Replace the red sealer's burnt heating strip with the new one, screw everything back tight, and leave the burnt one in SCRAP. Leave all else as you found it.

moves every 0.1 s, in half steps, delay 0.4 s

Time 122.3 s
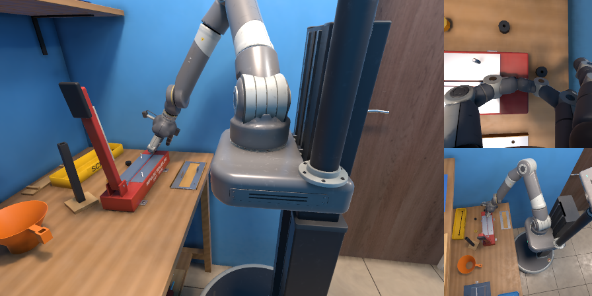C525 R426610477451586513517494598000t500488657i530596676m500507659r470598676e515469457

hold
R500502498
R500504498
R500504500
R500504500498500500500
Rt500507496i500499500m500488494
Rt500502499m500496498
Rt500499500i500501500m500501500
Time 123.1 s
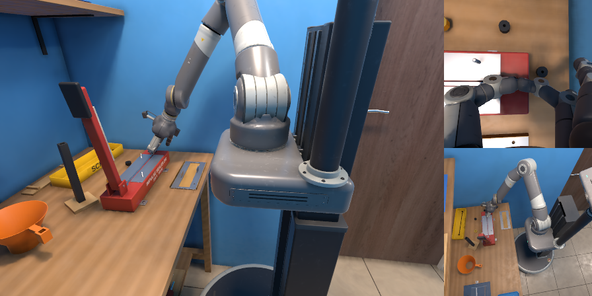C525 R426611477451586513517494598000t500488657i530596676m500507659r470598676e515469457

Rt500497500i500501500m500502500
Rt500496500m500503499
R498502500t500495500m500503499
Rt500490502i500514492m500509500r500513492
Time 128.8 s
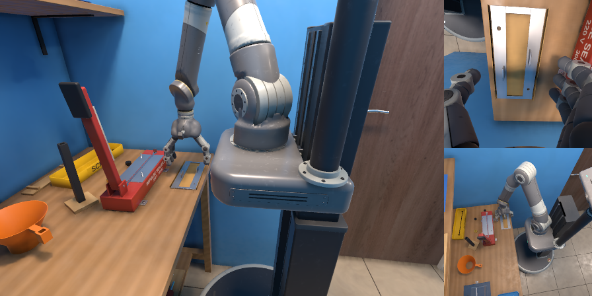C525 R468610454498600500401498513123t500425677i530571678m500571678r470570679e500451429

R500520500t500504500i500499500m500500499r500499500
R500518500t500505500i500497500m500497500r500497500
R500518498t500499499i500502500m500502500r500501500
R500520498r500501500
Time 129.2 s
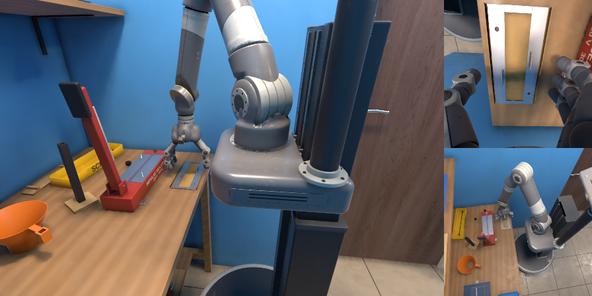C525 R467615454498600500401498513120t500426676i530569678m500569678r470569678e497454432

R500520500t500502499i500496500m500495500r500496500
R500516500t500511500i500488500m500488500r500489500
R500512500t500512500m500488500r500488500
Rt500507500i500490500m500495500r500489500
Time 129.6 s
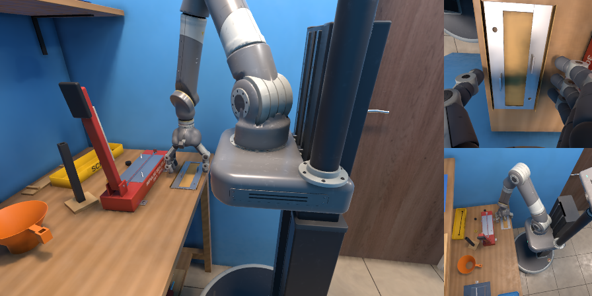C525 R467619453498600500401498513113t500431676i530567678m500567678r470567678e494456435

R500502500t500501501i500502500m500501500r500502500
Rt500507501i500499500m500497500r500500501
Rt500515501i500496501m500494501r500497501
Rr500495500
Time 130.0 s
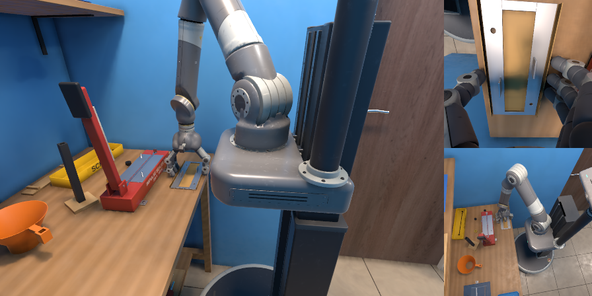C525 R467623453498600500401498513100t500435676i530559678m500559678r470560678e491459437

R500496500t500518499i500490500m500489500r500490499
R498490500
R500482500i500489499
R500474500i500490500r500491500
R500464500502500502500
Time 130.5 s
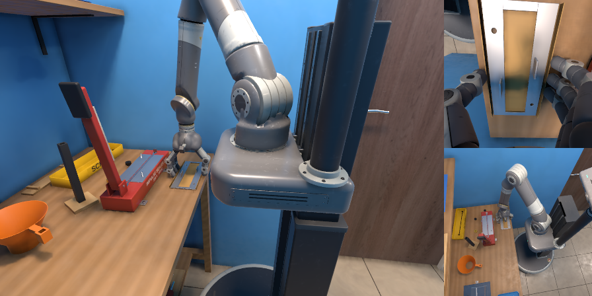C525 R468623453498600500401498513099t500437676i530560678m500559678r470560679e491459437

R496452499501500506500
R485436497502498512500
R473428495503496516500
R455436491504498518500
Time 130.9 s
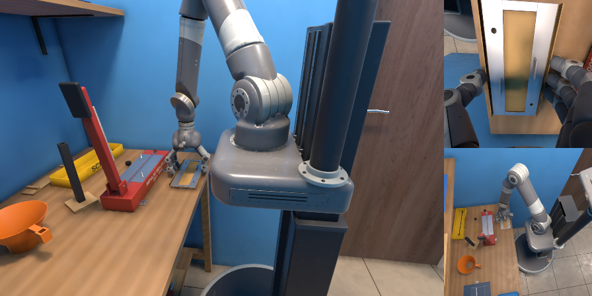C525 R467620453498600500401498513098t500437676i530558678m500558678r470558678e493457435

R441450489503498516500
R432464487502498510500
R425476484
R421484483498500498500
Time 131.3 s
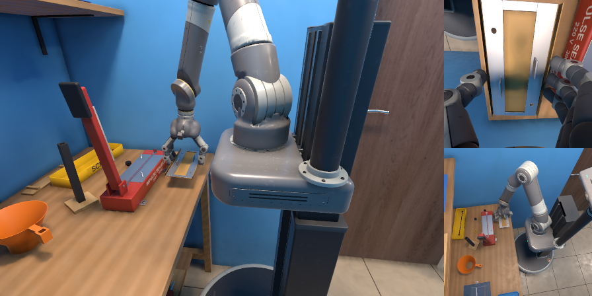C525 R464607453490599502401490511098t500437676i530558678m500558678r470558678e505449427

R421488483497502495500
R419488484498502488500
R421492481497502484500
R424498485497502484500
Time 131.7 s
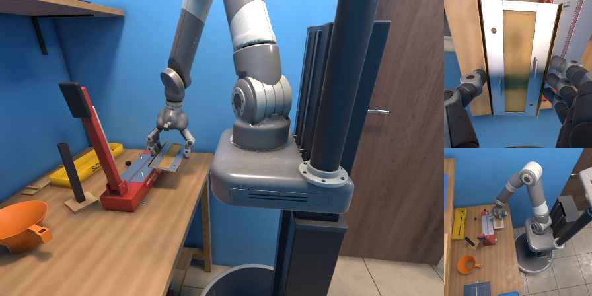C525 R449599450483598504402482510098t500437676i530558678m500558678r470558678e505446421

R434506489497502486500
R460514494498502492500
R485516495
R498508498
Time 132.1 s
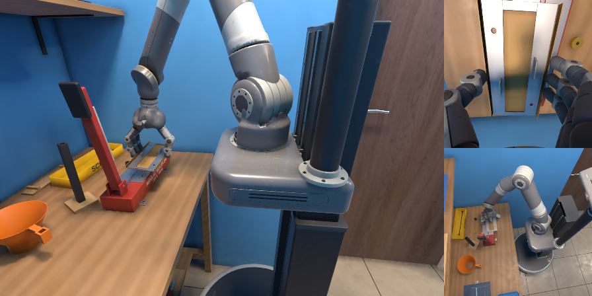C525 R432597446491600502401491512098t500437676i530558678m500558678r470558678e493450421

hold
R500498500
R500498500500500500500
hold
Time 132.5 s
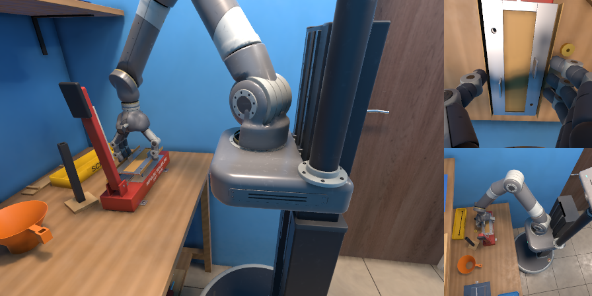C525 R422600444499600500401499513098t500437676i530558678m500558678r470558678e483455422

R502498500
R504500499
R504502499
R502504500
R502506500
R500508500
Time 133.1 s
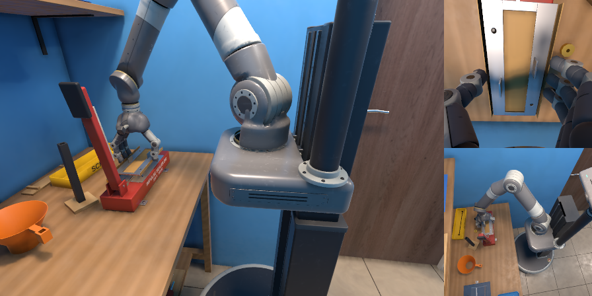C525 R422601444498600500401498513098t500437676i530558678m500558678r470558678e483455423

R500508500500498500500
R500508500
R500508500500500500500
R502508498
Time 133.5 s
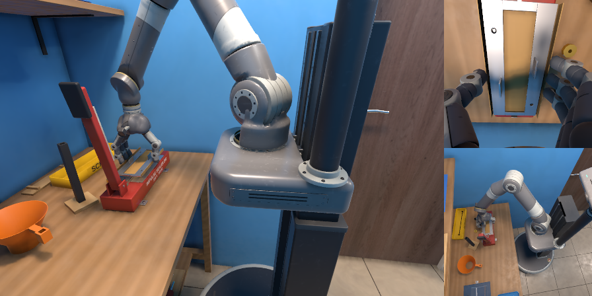C525 R423602444498600500401498513098t500437676i530558678m500558678r470558678e482456423

R500508500
R500508500
R500510500t500513500i500493500m500492500r500494500
Rt500504500i500498500m500497500r500498500
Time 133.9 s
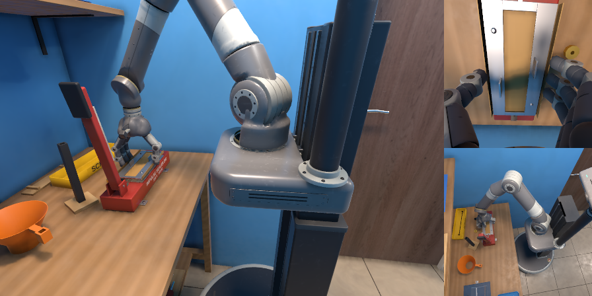C525 R423605444498600500401498513098t500437676i530558678m500558678r470558678e481457424

R502500500t500499500i500501500m500501500r500501500
R500500500t500498500i500502500m500502500r500502500
R500500500t500497500i500503500m500504500r500504500
Rt500496500i500504500m500504500r500505500
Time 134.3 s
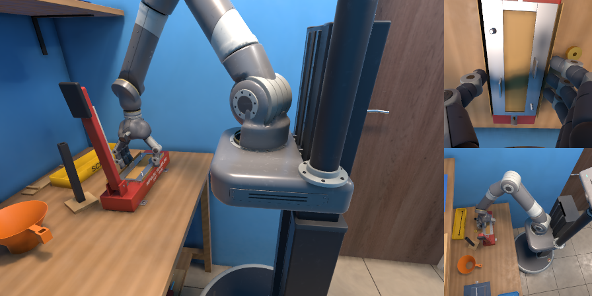C525 R423607444498600500401498513098t500437676i530558678m500558678r470558678e479459425

Rt500491500i500510500m500510500r500510500
Rt500493500
Rt500496500
hold
hold
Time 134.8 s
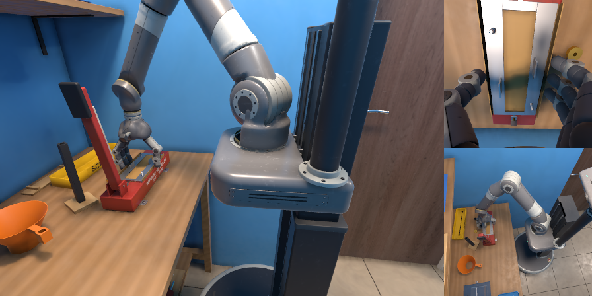C525 R423607444498600500401498513104t500433676i530561678m500561678r470561678e479459425

R502486500
R502470502
R501464506
R500466508
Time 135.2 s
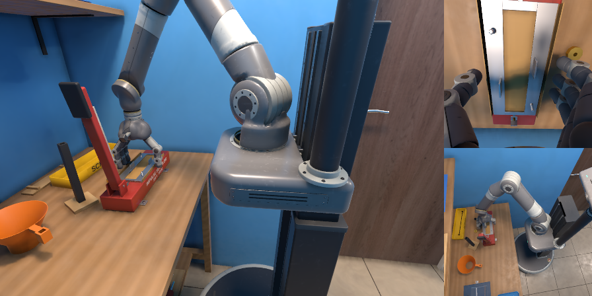C525 R423607444498600500401498513119t500428676i530570678m500570678r470570678e479459425

R498476509
R500486508
hold
hold
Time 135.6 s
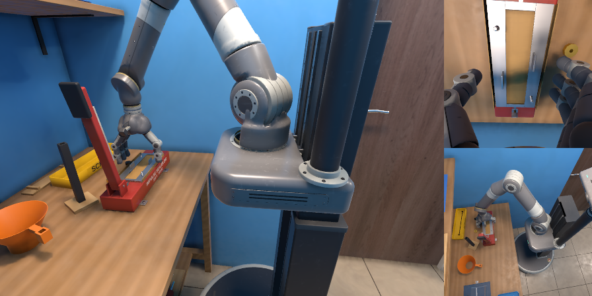C525 R423601445498600501401498513119t500427676i530570678m500570678r470570678e482456423

hold
Rt500499500i500504500m500502500r500504500
Rt500494501i500516498m500507501r500512498
Rt500487502i500534492m500513501r500531493
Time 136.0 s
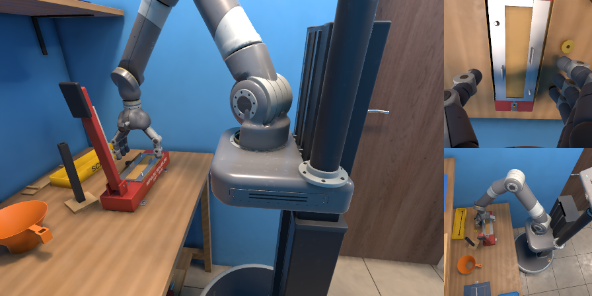C525 R423599446498600500401498513119t500427676i530570678m500570678r470570678e484455423

Rt500483500i500543484m500517500r500543485
Rt500489500i500533485m500513499r500540481
Rt500493499i500520488r500526484
Rt500495499i500510493
Ri500507494
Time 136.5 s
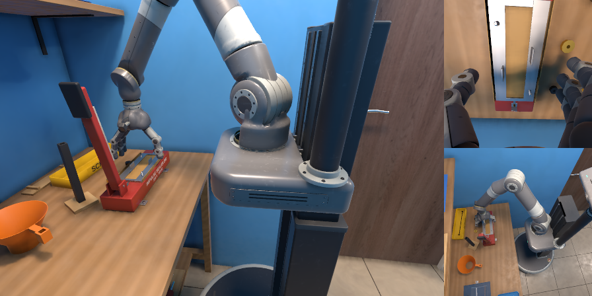C525 R423599446498600500401498513132t500422677i530586677m500577679r470583677e484455423

hold
R500498500t500509500m500491500
R500496502t500512500m500488500
R501494506502498500500t500512500m500489500
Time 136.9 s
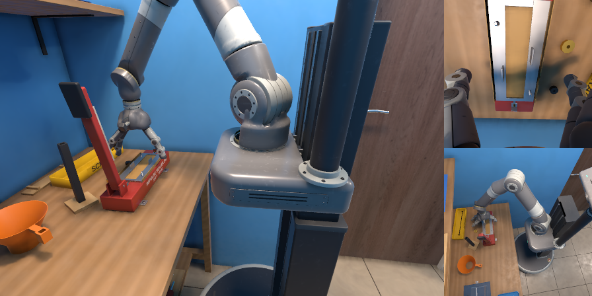C525 R423599446498600500401498513152t500409676i530622660m500590678r470624657e484455423

R500492512504496501500t500509499m500489499
R500490518504494501500t500508500m500489500
R501488526504494501500t500507500m500489500
R503490534504496501500t500506500m500488500
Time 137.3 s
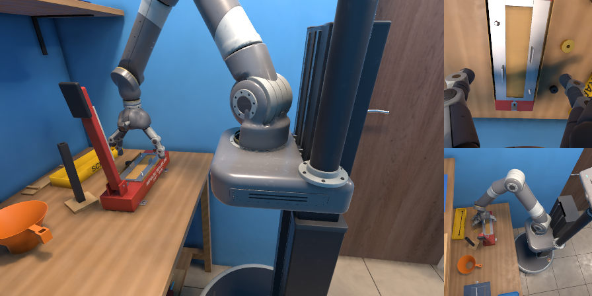C525 R423598446498600500401498513144t500415677i530624657m500582679r470625657e484455423

R502492540504494501500t500507500m500488500
R501494545504494501500t500507499m500488500
R502496549504496501500t500508499m500488500
R504498548504496501500t500508499m500488499
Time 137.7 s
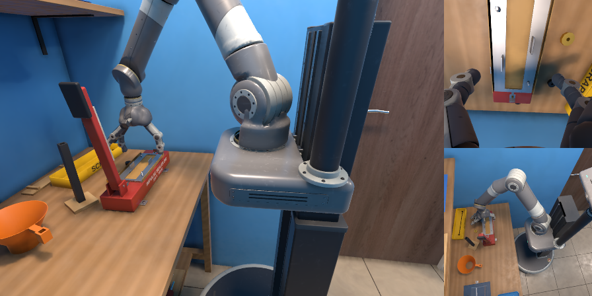C525 R423596451498600503400497509121t500425676i530624657m500569678r470625657e486454422

R504498550505496503500t500509500m500488494
R504500550505496503500t500509500m500488489
R502502551502496502500t500510500m500487483
R502506551502498502500t500510500m500489487
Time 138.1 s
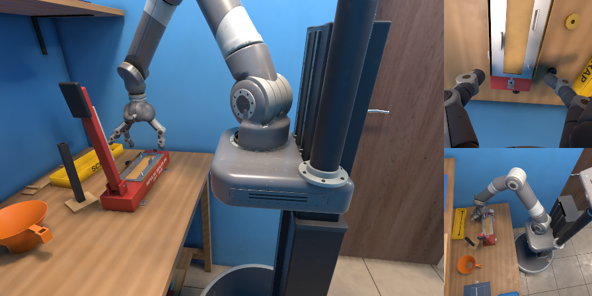C525 R424595462496600507400496505096t500434676i530624657m500553678r470625657e487455425

R502508549t500510499m500489493
R502510549501500504500t500512492m500497498
R499514547t500512488m500495500
R501522547499502504500t500513484
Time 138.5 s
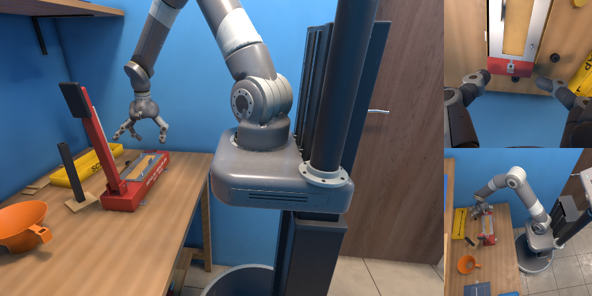C525 R424595473495599509400495501069t500443676i530624657m500536664r470625657e487456429

R500526543497504505500t500512488
R501532536495508505500t500509493m500499500
R500538529495508503500t500507498
R498544523495508503500t500496505i500499501m500496499r500498501
